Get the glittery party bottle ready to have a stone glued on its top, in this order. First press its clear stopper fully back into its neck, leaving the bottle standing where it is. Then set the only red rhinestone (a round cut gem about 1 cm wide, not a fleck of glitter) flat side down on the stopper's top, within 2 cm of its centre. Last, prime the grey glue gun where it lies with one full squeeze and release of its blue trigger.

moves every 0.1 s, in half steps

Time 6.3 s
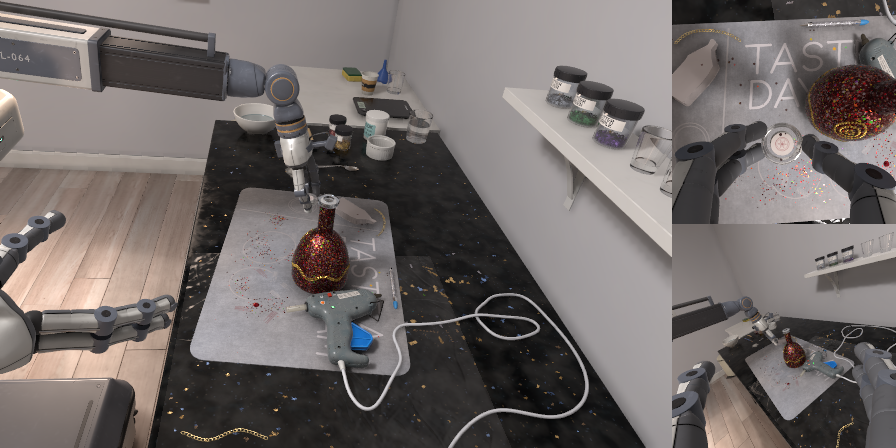C535 R451582341550517585581525448126t500425646i512574647m488574647e404571308 L499638474529596496487500401030t500524646i512477647m488476647e457578475

L497406447500496500500
L497414443500496500500
L497426440500496500500
L498444437500496500500
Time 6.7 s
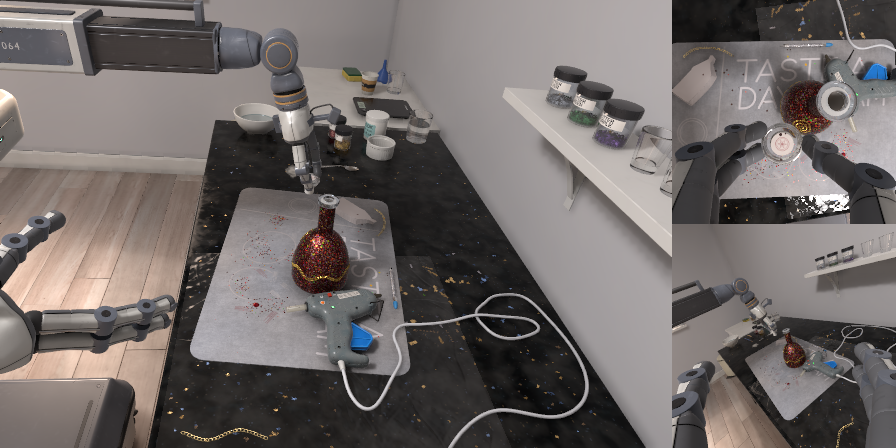C535 R451582341550517585581525448126t500425646i512574647m488574647e404571308 L499620462529596497490500400030t500524646i512477647m488476647e456563464

L497460440500496500500
L497472450500496500500
L497480462
L499488479498498501500
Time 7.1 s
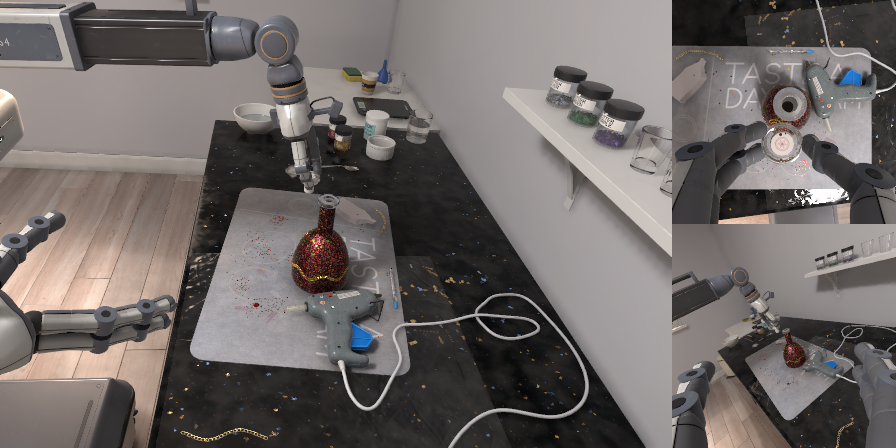C535 R451582341550517585581525448126t500425646i512574647m488574647e404571308 L499613451529596498493500400030t500524646i512477647m488476647e456557454

hold
L498496501
hold
L501498502501500497500
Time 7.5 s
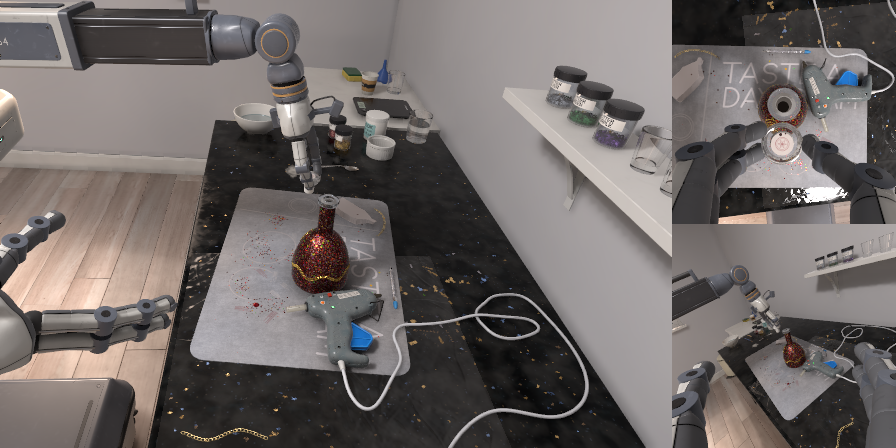C535 R451582341550517585581525448126t500425646i512574647m488574647e404571308 L499613450529596498493500400030t500524646i512477647m488476647e456557454

L514498500500500496500
L531498499499500491500
L538498500499500491500
L535500499499500491500
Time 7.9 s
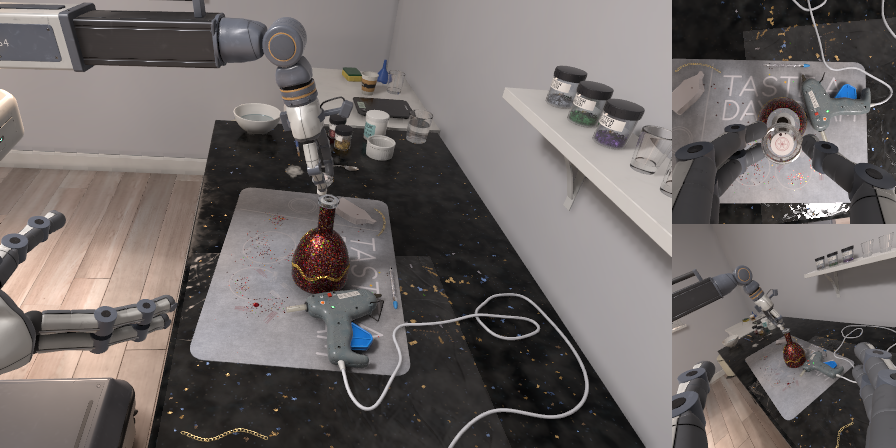C535 R451582341550517585581525448126t500425646i512574647m488574647e404571308 L505613450534594498493500400030t500524646i512477647m488476647e459557454

L525498498
L516498499500500496500
hold
hold
hold
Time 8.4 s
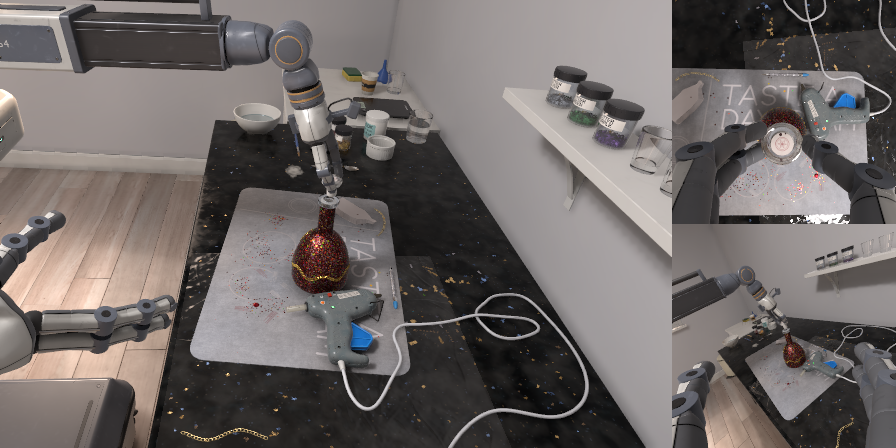C535 R451582341550517585581525448126t500425646i512574647m488574647e404571308 L509613449536593497493500400030t500524646i512477647m488476647e461558454

hold
L498502501
L496508500
L496510500
L498510501
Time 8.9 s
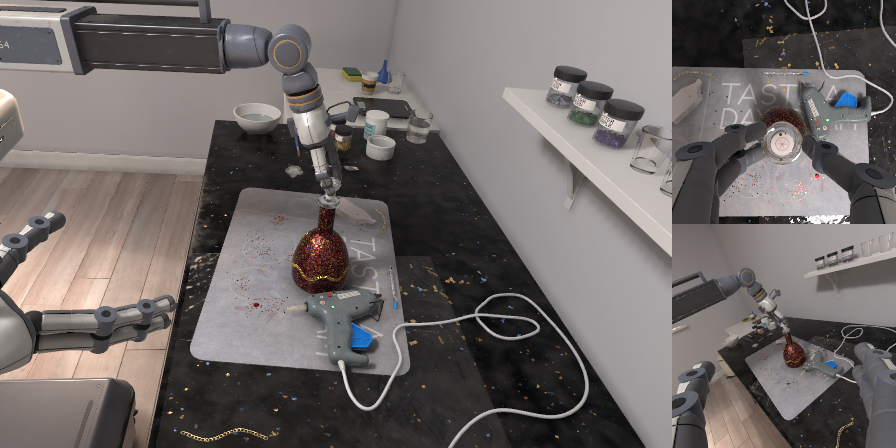C535 R451582341550517585581525448126t500425646i512574647m488574647e404571308 L508615449536593497493500400030t500524646i512477647m488476647e461560453

L498512501
L498512501
L498514501
L499518503
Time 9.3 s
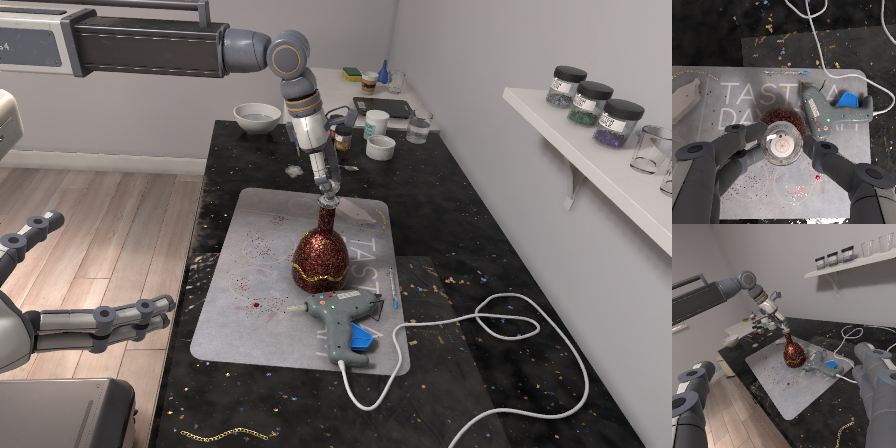C535 R450582341550517585581525448126t500425646i512574647m488574647e404571308 L508617449537593497493500400029t500524645i512477646m488478647e461562453

hold
Lt500492497i500507498m500507498
Lt500498500i500503500m500503500
Lt500501501i500501501m500502500
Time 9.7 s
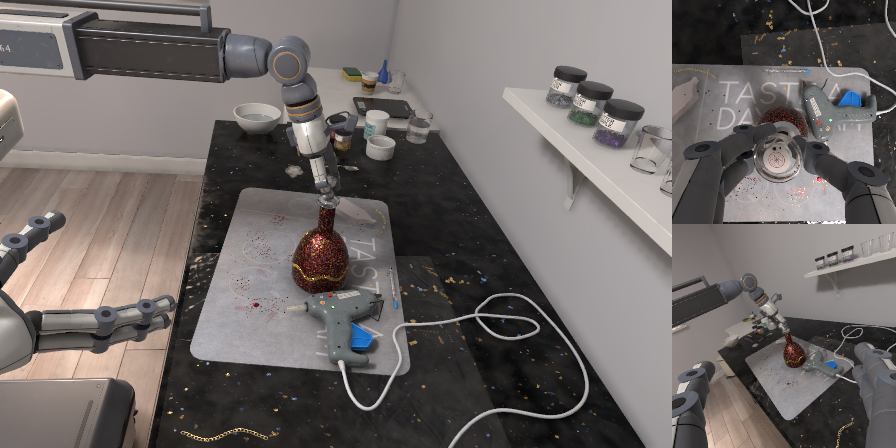C535 R451582341550517585581525448126t500425646i512574647m488574647e404571308 L508619449536593497493500400012t500514643i512485644m488484645e461563454

L500498500501500502500t500500501
L502498499508500509500t500498500i500502500m500503500
L503498498517500515500
L505496497521500518500t500497499
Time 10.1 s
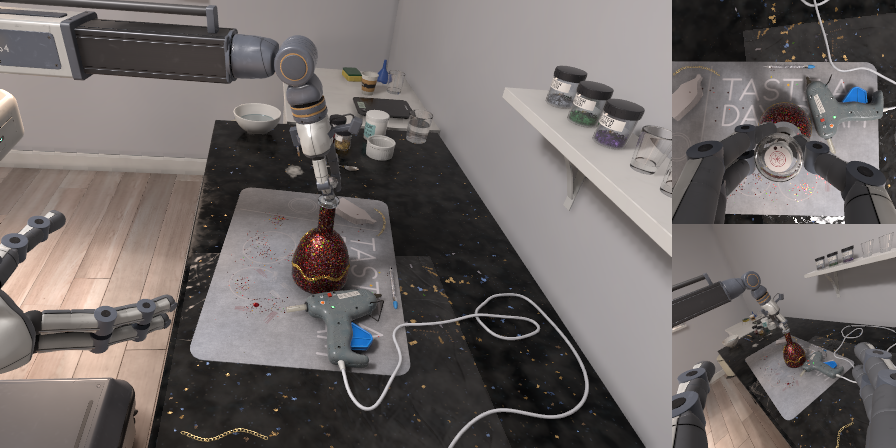C535 R451582341550517585581525448126t500425646i512574647m488574647e404571308 L509619449531595503493505400012t500514644i512486645m488485646e465562450

L505498497519500519500t500496499i500502500m500503499
L503498498515500516500m500504499
L502498499512500511500i500503500
L500498500506500506500t500496499i500503499m500505499
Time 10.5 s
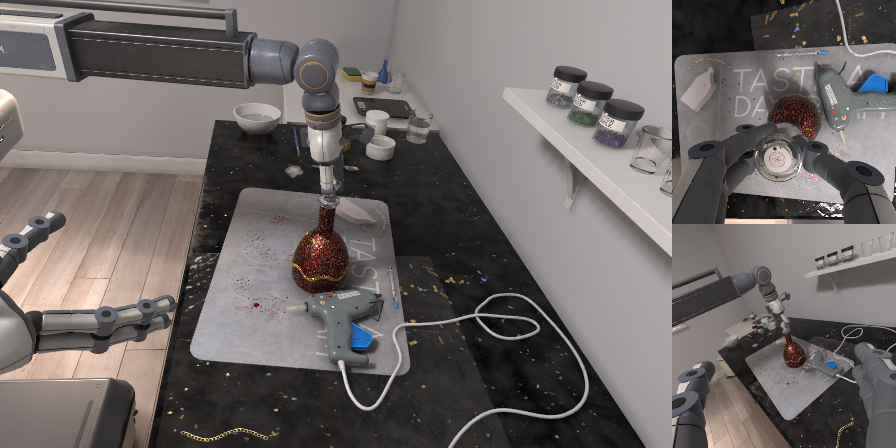C535 R451582341550517585581525448126t500425646i512574647m488574647e404571308 L510619449520597515492516402011t500514644i512486646m488485646e473561444

L498498501t500495499i500504499
Lm500506498
Lt500494498
Lm500507498
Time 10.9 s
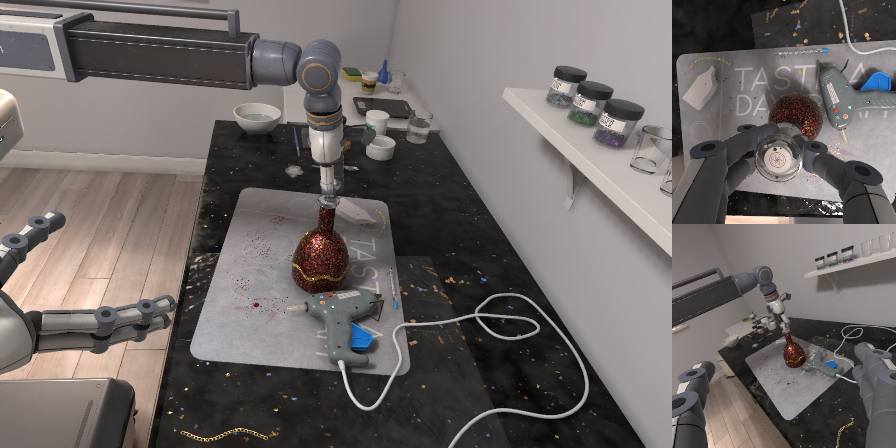C535 R451582341550517585581525448126t500425646i512574647m488574647e404571308 L510619449519597515492517402010t500513644i512487646m488485646e473561444

L497500499t500493497
L496502500i500504499m500508498
L496504500
L498504501m500508497
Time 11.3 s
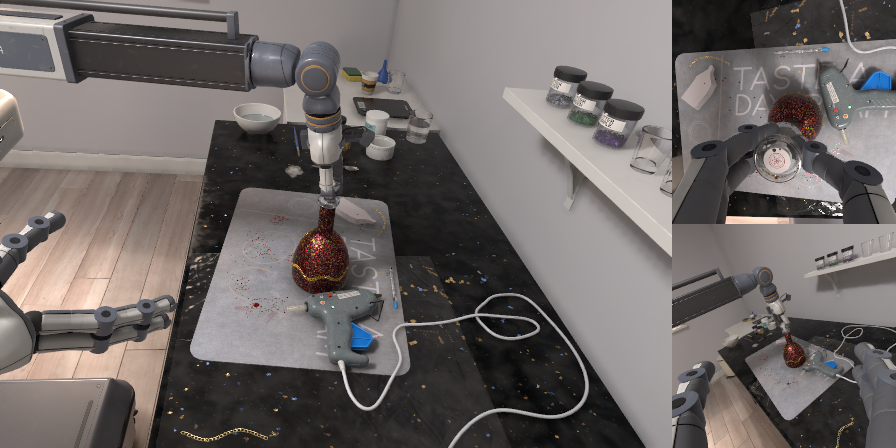C535 R451582341550517585581525448126t500425646i512574647m488574647e404571308 L509620449519597515492517402009t500513644i512488646m488485646e473562444

L498504501
Lt500493498i500504499m500510497
Lt500493498
hold
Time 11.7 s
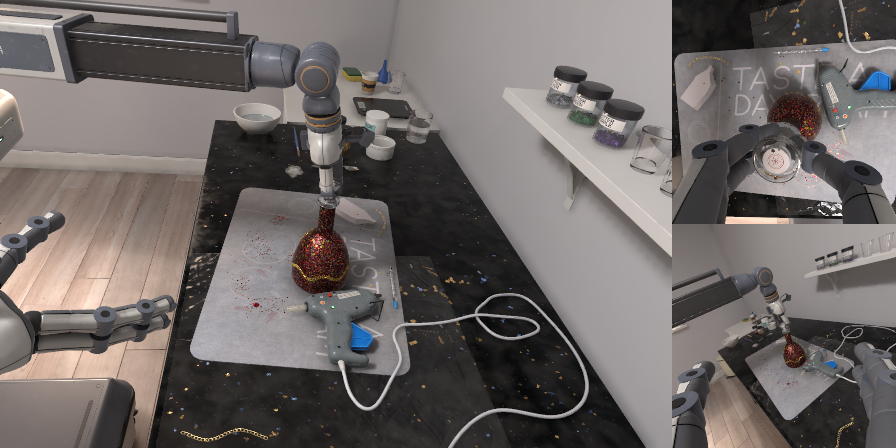C535 R451582341550517585581525448126t500425646i512574647m488574647e404571308 L509620448519597515492517402008t500512644i512489646m488485646e473562444

Lt500495498i500502499m500508497
L499502503t500498499i500501499m500503499
L499500503t500501500i500499500m500499500
Lt500502500i500498500m500498500
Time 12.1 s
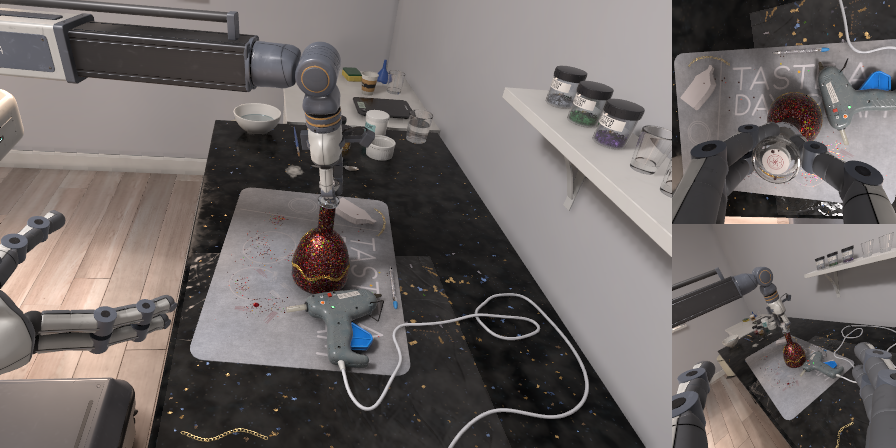C535 R451582341550517585581525448126t500425646i512574647m488574647e404571308 L509620449519597515492517402010t500512643i512488646m488483647e473562444

L499498503t500504500i500496500m500497500
Lt500505500i500495500m500496499
L498498501t500510502i500492501m500495500
Lt500512503i500493501
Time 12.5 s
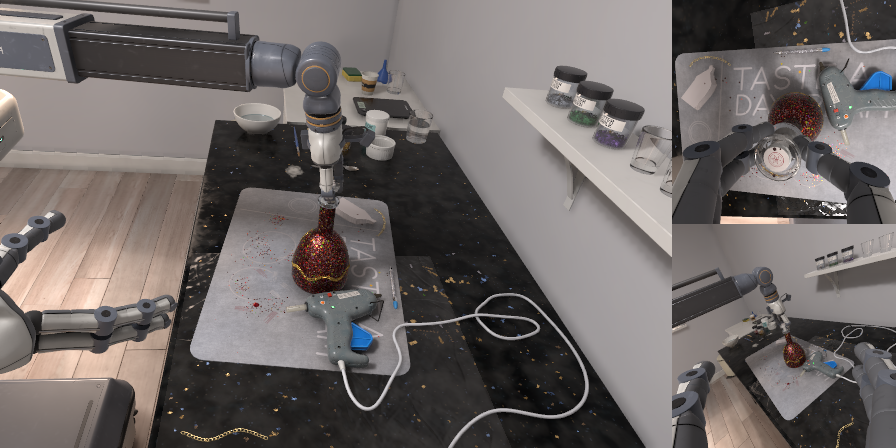C535 R451582341550517585581525448126t500425646i512574647m488574647e404571308 L510620449519597515492517402020t500517643i512481646m488479646e473562444

Lt500512503
Lt500512503
Lt500507502
Lt500499500i500499500
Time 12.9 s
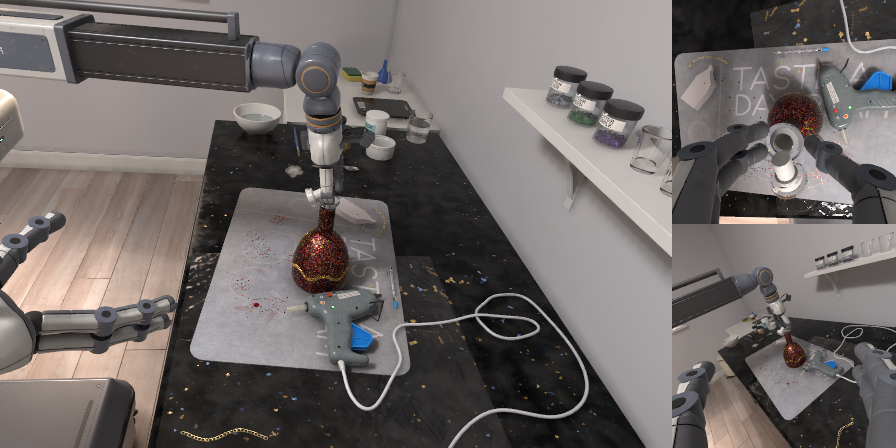C535 R451582341550517585581525448126t500425646i512574647m488574647e404571308 L510620449519597515492517402033t500528646i512478646m488477647e473562444

Lt500496499
hold
hold
Lt500499500
